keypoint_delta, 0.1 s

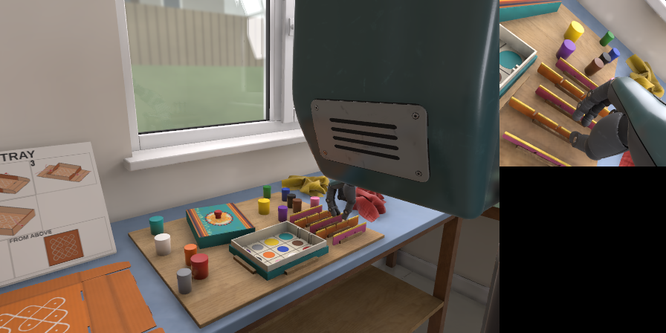R 244 358 819, -2 100 2, -59 -2 81, 13, tips 15 33 125, 23 61 125, 6 61 125, -10 40 66, -21 39 60. Base. Camera 422, 0 26 97, 100 1 0

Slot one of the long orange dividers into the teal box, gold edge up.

R500503500497500504502500497t500500500i501500500m500499500r500500500l500500500
